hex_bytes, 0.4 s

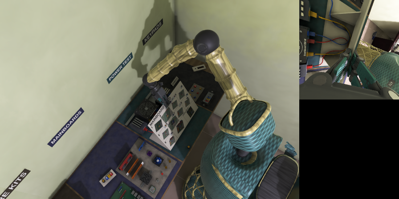R -27 1263 744, 44 85 -30, 70 -53 -48, 3. Base. Camera 1513, -10 85 53, 99 11 0

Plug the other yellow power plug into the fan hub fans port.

8017FC8067EF8037FBBB6800800800
